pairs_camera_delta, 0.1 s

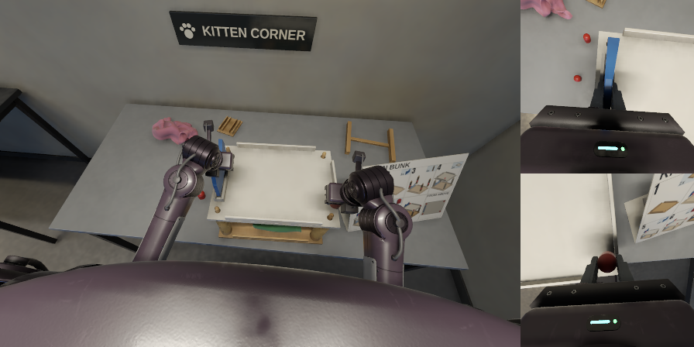R 227 82 626, 3 29 96, 99 8 -5, 32. L -129 -26 691, 3 10 100, 100 5 -3, 12. Base. Camera 879, 0 -52 -85

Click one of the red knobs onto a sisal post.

R: grip=-32 | L: position x=+0 y=+1 z=+2 grip=-12 | base forward=+0 left=+0 turn_left=+0.0
